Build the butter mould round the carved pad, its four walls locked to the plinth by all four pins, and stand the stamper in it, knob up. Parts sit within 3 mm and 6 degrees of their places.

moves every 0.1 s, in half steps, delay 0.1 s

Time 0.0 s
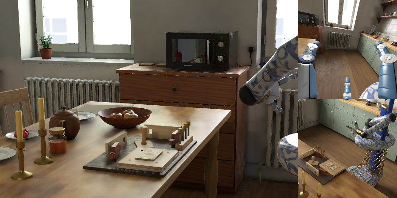C510 R617571687556506583576534445142t500418647i571541647m429541647e617518580

hold
B502500500
B508500500
B515500500
B522500500
B529500500
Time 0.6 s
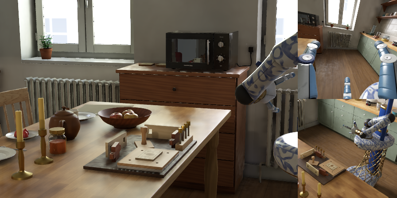C510 R612571691556506583576534445142t500418647i571541647m429541647e612518584

B535500500
B539499500
B543499500
B546500500
B548500500
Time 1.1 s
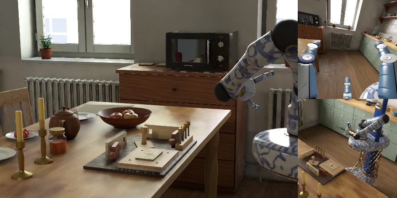C510 R597571703556506583576534445142t500418647i571541647m429541647e598518594

B546499500
B545499500
B543500499
B539500499
B533500500
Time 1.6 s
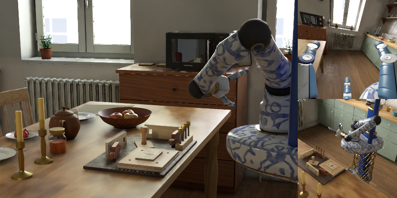C510 R575571719556506582576534445142t500418647i571541647m429541647e575518613

B527500500
B521500500
B514500500
hold
hold
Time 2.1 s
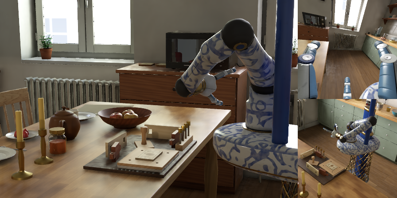C510 R568571725556506582576534445142t500418647i571541647m429541647e567518618

hold
hold
hold
Re496480518
Re494458539
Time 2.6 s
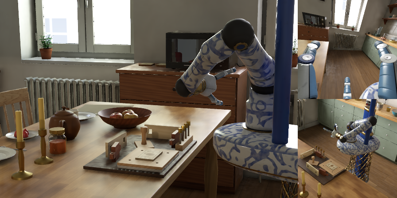C510 R568571725556506582576534445142t500418647i571541647m429541647e567518618

R501500502e494450549
R500498500t500502500i498499500m502499500e496452552
R480498493492494509500t500508500i493496500m507496500e519448543
R454496484483484517500t500512500i490494500m510494500e545444534
R444496481478480521500t500511500i491495500m509495500
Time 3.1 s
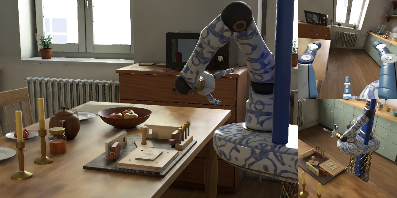C510 R563571723550516585577536448132t500426647i564537647m436537647e571502632

R443496480478480521500t500508500i491495500m509495500
R443494480478480521500t500506500i491495500m509495500
R445494479478480521500t500505500i491495500m509495500
R445492479477480519500t500505500i491495500m509495500
R445490479476480518500t500507500i491495500m509495500
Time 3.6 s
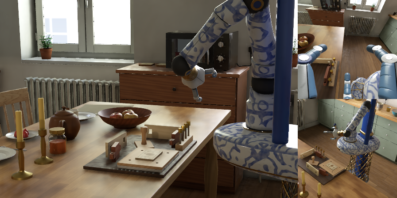C510 R546571717528543586579541454105t500437647i551530647m449530647e586489645

R446490480476480518500t500507500i491495500m509495500
R447488479476480518500t500508500i490494500m510494500
R447488479476480518500t500508500i490494500m510494500e533472595
R449488481473480517500t500508500i490494500m510494500e525476608
R447488482472480516500t500508500i490494500m510494500e517484614
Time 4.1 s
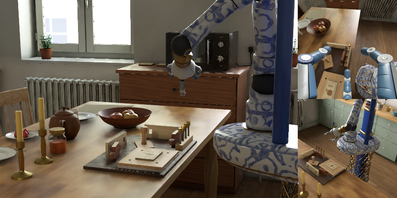C510 R532568711505563577580544458079t500447647i539522647m461522647e594482662

R445490483473480515500t500508500i489494500m511494500e508494616
R444492484472482513500t500512500i489494500m511494500e503504602
R443492487471482511500t500512500i495497500m505497500e502508578
R442496485471480511500t500513499i495497499m505497499e499508556
R438502486470480510500t500513499i496498499m504498499
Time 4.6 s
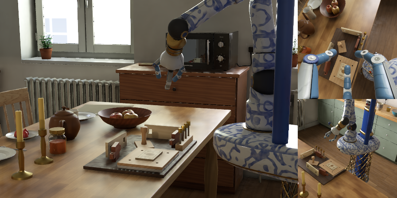C510 R516566706484581556582542461049t500462647i526515647m474515647e596480690

R435508489470482507500t500506498i490494497m510494497e483508530
R435512489469482505500t500501500i499499500m501499500e472514546
R436518490472484503500t500503501i500500501m500500501
R439526495476486501500t500511497i490494495m510494495
R440534492479486498500t500500501i501501500m499501500
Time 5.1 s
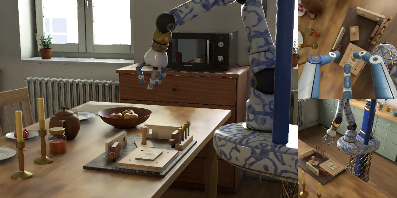C510 R496571702474593527587534464033t500474646i520512646m480512646e586486707

R444538491480486497500t500500501i502501501m498501501
R448540491482488496500t500497502
R450544490486490495500
R455548489490490493500
R458550486490488493500
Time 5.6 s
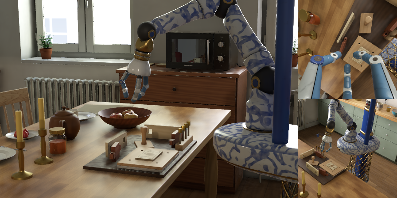C510 R482582699478597510592524470035t500474647i522513647m478513647e569500721

R461552487492490493500
R463554487494490492500
R465554486496490491500
R468556484498490491500
R470556483498490491500
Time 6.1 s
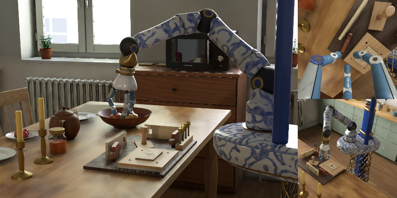C510 R472598694487599502597513478035t500474647i522513647m478513647e552514723

R473558483498490491500
R478562487500492493500
R487560492500494497500
R495538496
hold
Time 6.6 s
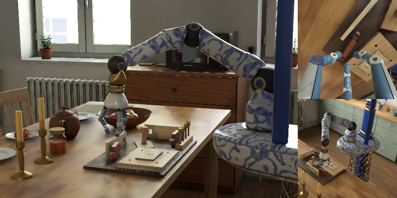C510 R467612692493600501598507484035t500474647i522513647m478513647e543524721

R500500500
hold
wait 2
R506518505e500510510
R513538511501502502500e502514516
R510534510
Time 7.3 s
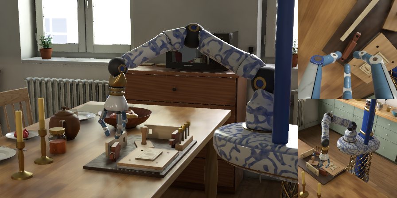C510 R468616692492600501598508484035t500474647i522513647m478513647e543526723

R504522502
R502528499
R500538500
R500532500
R500520500
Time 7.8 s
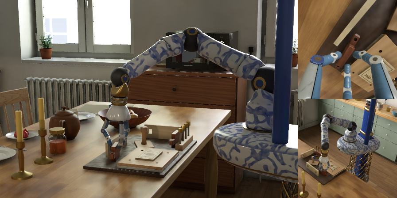C510 R468625693492600501598508483035t500474647i522513647m478513647e541530723

hold
hold
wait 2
Rt500503500i497498500m503498500
Rt500509500i492496500m508496500
Rt500506499i496498499m504498499
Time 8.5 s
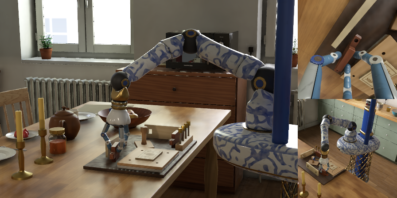C510 R468627693491600501598509483034t500475647i522512647m478512647e541530723

Rt500509496i488493494m512493494
Rt500519490i476486485m524486485
Rt500529483i467480474m533480474
R500496500t500529482i471481475m529481475
R505474496500510500500t500530482i476482478m524482478
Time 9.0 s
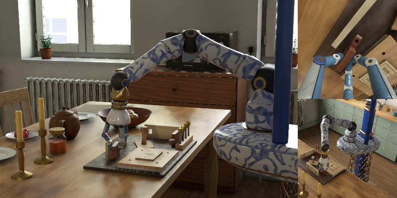C510 R468627693491600501598509483009t500481646i506508641m494508641e541530723

R510452490500520500500t500529482
R514456485500530500500
R515476484500534500500
R514488482500536500500
R516492481499538498500
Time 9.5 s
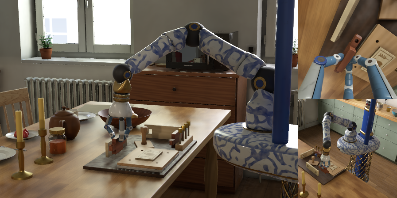C510 R472618690491600503591509460009t500482645i505508642m495508642e544522719

R516492481499536498500
R517494483500536500500
R517496483500536500500
R516496481500536500500e499488486
R516494481502536499500e499490486
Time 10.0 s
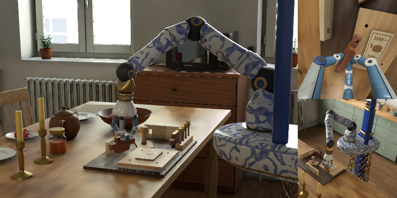C510 R476617685493600505574509434009t500482645i505508642m495508642e544517715

R515494484499536498500e501488482
R517496483499536498500e503486480
R516496481500536500500e501486482
R516494481500536500500
R516494481500536500500
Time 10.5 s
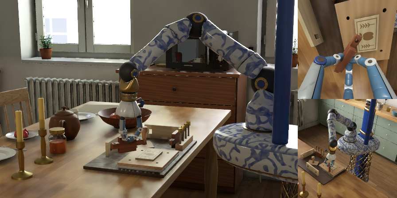C510 R480616680495600507547508412009t500482645i505508642m495508642e545514711

R515494484500536500500
R516494481499536498500
R516496481499538498500
R517496483500538500500
R517496483500536500500
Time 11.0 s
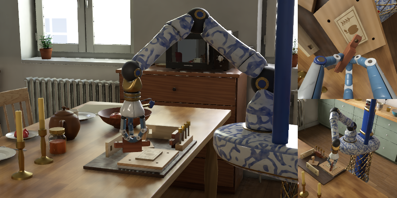C510 R484615675498600507513507401009t500482645i505508642m495508642e545510706

R517494483500536500500
R514496482500536500500
R514498482499534498500
R514510485499532498500
R513522488500528500500
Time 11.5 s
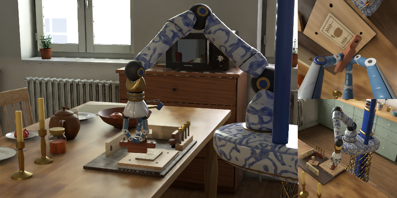C510 R489614670501600507479507403009t500482645i505508642m495508642e547506700

R508518491500516500500
hold
hold
hold
R501504504496500501500
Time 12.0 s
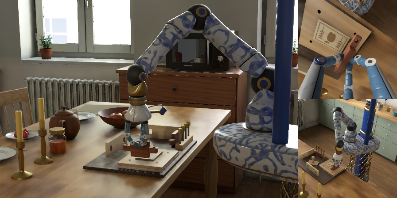C510 R491617668502600506466507406009t500482645i505508642m495508642e546507698

R502510506491500502500
R502514506
R501514504
R500512503498500501500
R501508502
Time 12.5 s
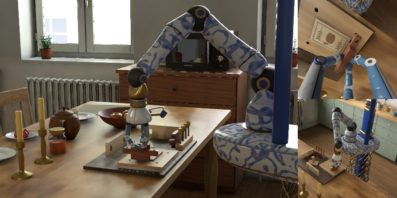C510 R491621669501600502466503406009t500482645i505508642m495508642e545508701

R501504502
R501502502
R500502500
hold
hold
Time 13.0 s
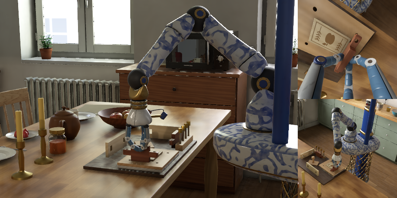C510 R491622669501600502466502406009t500482645i505508642m495508642e545508701

hold
Rt500515492i487490490m513490490
Rt500501500i499500500m501500500
Rt500499500i501500500m499500500
Rt500499500i501501500m499501500
Rt500498499i502500499m498500499
Rt500498500i502501500m498501500
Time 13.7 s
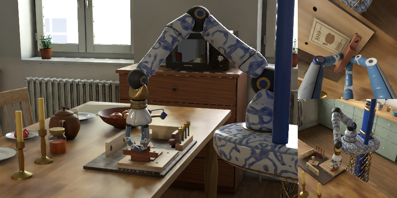C510 R491622669501600502466502406013t500480646i507510642m493510642e545508701

Rt500498500
Rt500499500
R501482502i504501501m496501501
R501450502i507501502m493501502e522480506
R502446499t500499500i509501503m491501503e522480506
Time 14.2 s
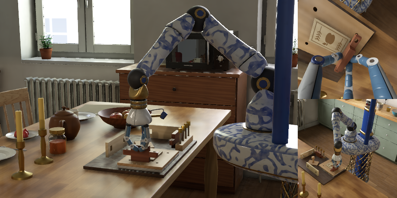C510 R491619670501600502466502406018t500478646i510511643m490511643e547506702

R502472499t500499501i508501503m492501503
Rm494501503
Rt500499501i503501502
Ri502500501m498500501
R505494511500508500500t500494500i506503500m494503500
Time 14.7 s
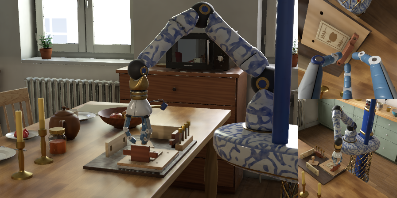C510 R491613670500600502466502406029t500477647i519512646m481512646e549505702

R518486531500522500500t500489500i511505500m489506500
R530486547500532500500t500484500i515508500m485508500
R533492552500536500500t500482500i516509500m484509500
R533496555500538500500t500482500i517510500m483509500
R533498555500538500500t500484500i515509500m485508500
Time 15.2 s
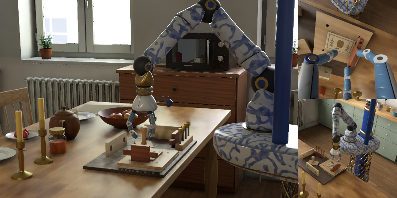C510 R497611678501600502446502416061t500461647i533519647m467519647e556500704

R536498556500538500500i510506500m490506500
R536498556500538500500
R533496555500538500500
R533496555500538500500
R535498554500536500500
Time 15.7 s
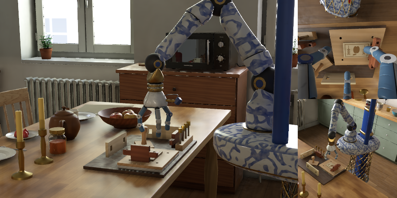C510 R507610694500600501419501441093t500445647i547527647m453527647e566494706

R536498556500538500500
R534498557500538500500
R534498557500536500500
R534496557500538500500
R535498554502538499500
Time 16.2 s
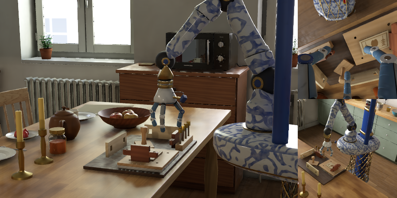C510 R517610711500600500403500477093t500445647i547527647m453527647e576490707

R535498554502536499500
R535498554500538500500
R536498556500538500500
R534496557500538500500
R532500554501536502500
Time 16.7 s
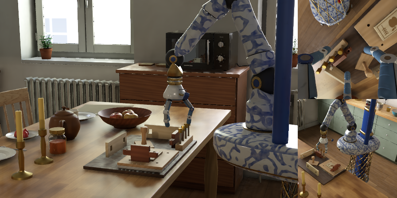C510 R527609726500600500401500513093t500445647i547527647m453527647e581488708

R531510549501534502500
R524512537500524500500
R510506517
R502500503502502499500
hold
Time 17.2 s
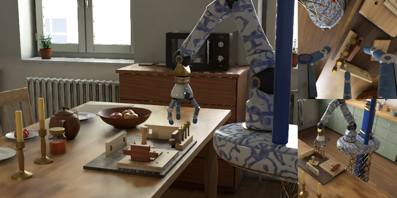C510 R533611735499600500406499534093t500445647i547527647m453527647e582488710

hold
R500518500
R498536501e485516526
R498540501
R498540501
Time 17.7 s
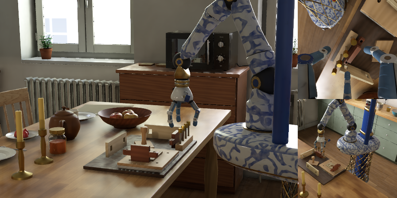C510 R533616735499600501406499534093t500445647i547527647m453527647e580491714

R498536501
R500530500
R500522500
R499514498
R500506500
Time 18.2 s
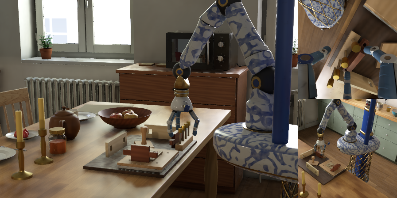C510 R532624735499600501406499534093t500445647i547527647m453527647e575494718

hold
hold
Rt500503500i498499500m502499500
Rt500505500i496498500m504497500
hold
Rt500504500i496498500m504497500
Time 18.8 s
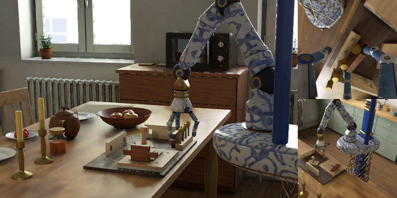C510 R532625735499600501406499534086t500449647i545526647m456525647e575495718

Rt500504500i496497500m504498500
Rt500504500i496497500m504498500
Rt500504499i494497499m506497499
Rt500512498i483491497m517491497
Rt500520495i473485492m527485492
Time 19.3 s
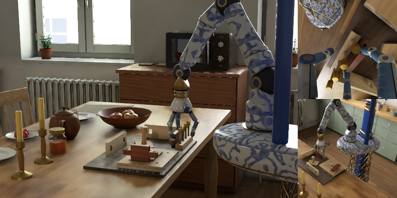C510 R532625735499600501406499534077t500454646i541523646m459523647e575495718

Rt500498500i498501500m502501500
R500494500i499504501m501504501
R500466500i500505501m500505501
R500438497500502500500t500495501i497505500m502505500
R497424492500508500500m503503500
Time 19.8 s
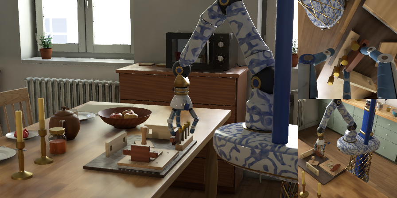C510 R532618735499600501406499535077t500455646i542522647m458522647e579491714

R491428487499514498500i496503500m504503500
R482446479499524498500
R474464472500532500500i496500500m505500499
R473480470500536500500i495499500m505499499
R475490469498536501500i495498499m505498499
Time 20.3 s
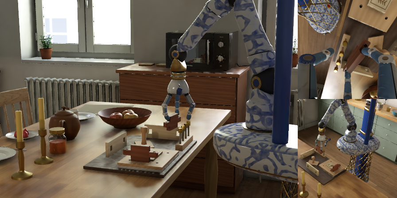C510 R528605730500600502416499554079t500454646i542526647m459525647e582487706

R475494469498536501500i494497499m505498499
R475496469500534500500m506498499
R475498469500534500500m506498499
R475496469498536501500i493498500m506498500
R475496469498536501500i493498500m506498500
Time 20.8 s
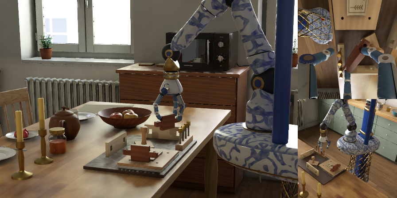C510 R521604722500600501439499579078t500454646i541524647m459524646e579487702

R475498469500534500500i493497500m507498500
R475498469500536500500i493498499
R475496469500536500500i492498499m508498499
R478496469498534501500m508498499
R476496468498536501500
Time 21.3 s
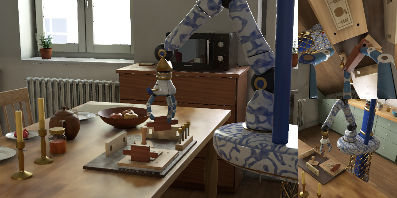C510 R514603713500600501469499595077t500454646i541522647m459523647e574487699

R475496469500536500500
R475496469500534500500i491499499m509498499
R476498471500534500500
R476498471500536500500
R475502469498536501500m510498499
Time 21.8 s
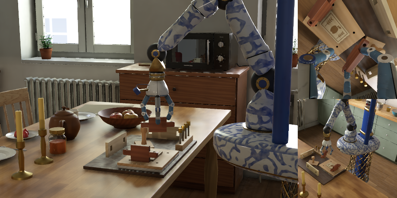C510 R507602704501600500503500600077t500454646i541523647m459523647e570488695

R475508469500534503500i490499498
R477524472501532502500
R479540475500528500500m511498499
R488552484500518500500e463524507
R495556494i490499499
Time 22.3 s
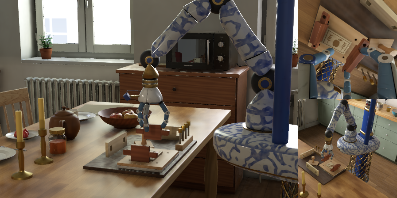C510 R501611696500600500534500594077t500454646i541523646m459523647e560493693

R499534498i489499499m511498499
hold
R503500500m512498499
Ri488499499
hold
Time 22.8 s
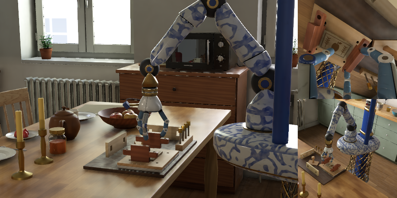C510 R501616696500600500534500594077t500454646i541523646m460523647e558495694

Rm512498498
R500500500
R500504500i487498499
R500508500499500498500m512498498
R500510497
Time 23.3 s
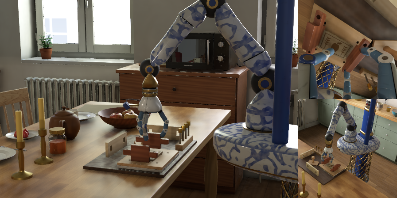C510 R501616696500600500534500594077t500454646i541523647m460522647e558495694

R500512497i486497498m513499498
R500510497
R499508498
R499506498i485497498
R500504500
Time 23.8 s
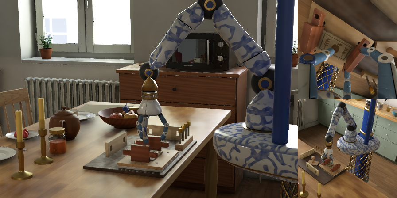C510 R500619696500600499534500594076t500454646i541523647m460522647e556497694

hold
Ri485497498m514499498
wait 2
R500500497t500496500i488499498m511501498
R499500496t500491500i494503499m505504499
R498500494t500488500i498505500m500507500
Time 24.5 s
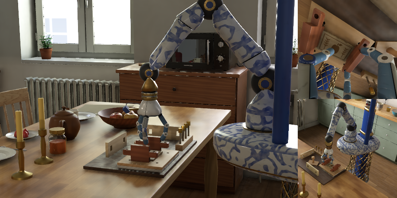C510 R500619695500600500534500594078t500452646i541523647m459524647e555497694

Ri500506500m499506500
R499500498i502505500m497505500
Ri503503500m497504500
Ri504503500m496503500
Ri507500500m494499500
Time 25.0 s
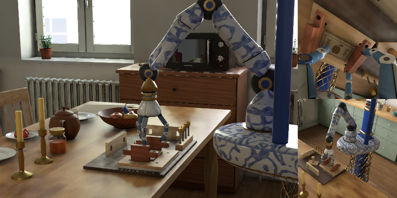C510 R500620694500600499534500594094t500442646i543530647m456532647e555497694

Ri507499500m494497500
R500494500
R500466500i503499500
R500442500
R502458499
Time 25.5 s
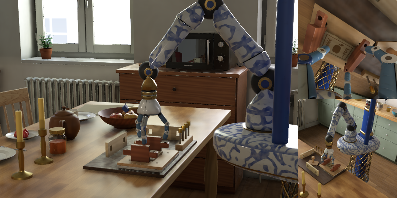C510 R500617695500600500534500594100t500442646i550529647m450529647e557496693

R500486500
hold
R500500500
R502500503t500503500i498499500m502499500
R506500525498500501500t500509500i493496500m507496500
